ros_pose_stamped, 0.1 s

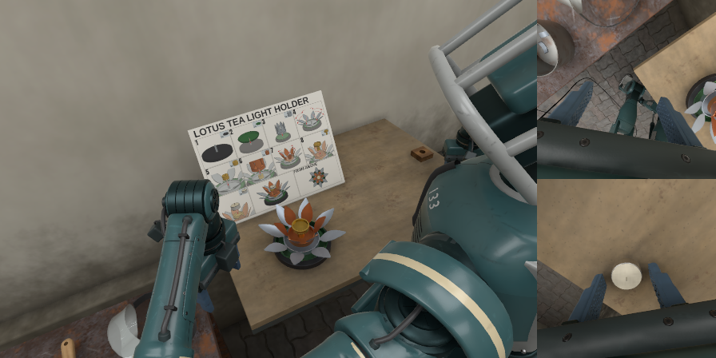R 234 -425 880, 0 0 -100, 80 61 0, 56. L 341 343 1053, -1 1 -100, 38 -92 -2, 84. Base. Camera -4 452 1571, 62 -45 -64, -66 -75 -11
right_pose: {position: {x: 0.2337, y: -0.4248, z: 0.8803}, orientation: {x: 0.444, y: 0.896, z: 0.000, w: 0.001}}
right_gripper: {position: 0.0563}
left_pose: {position: {x: 0.3406, y: 0.3429, z: 1.0529}, orientation: {x: -0.981, y: -0.196, z: 0.003, w: 0.007}}
left_gripper: {position: 0.0839}
base: {forward: 0.0000, left: 0.0000, turn_left: 0.000}

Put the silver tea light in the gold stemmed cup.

right_pose: {position: {x: 0.2338, y: -0.4248, z: 0.8805}, orientation: {x: 0.444, y: 0.896, z: 0.001, w: 0.001}}
right_gripper: {position: 0.0163}
base: {forward: -0.0001, left: -0.0001, turn_left: 0.000}
